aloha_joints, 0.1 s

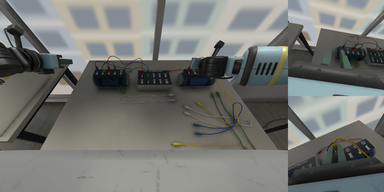R joints 134 47 -124 108 -151 61 102, 658 -306 970, 83 -20 -51, -24 -97 -1, 12. L joints 146 76 -117 124 52 -50 -121, 563 350 1046, 81 -8 -58, -9 -100 0, 25. Torso joints 408. Base. Head 0 54. Camera 186 0 1303, 59 0 -81, 0 -100 0
[2.542, 1.328, -2.048, 2.172, 0.907, -0.874, -2.108, 0.22, 2.341, 0.829, -2.169, 1.882, -2.636, 1.067, 1.779, 0.10, 0.408, 0.000, 0.000, 0.000, -0.001, 0.944]

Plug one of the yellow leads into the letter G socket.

[2.542, 1.328, -2.048, 2.172, 0.907, -0.873, -2.108, 0.22, 2.339, 0.828, -2.169, 1.882, -2.639, 1.067, 1.781, 0.00, 0.408, 0.000, 0.000, 0.000, -0.001, 0.944]
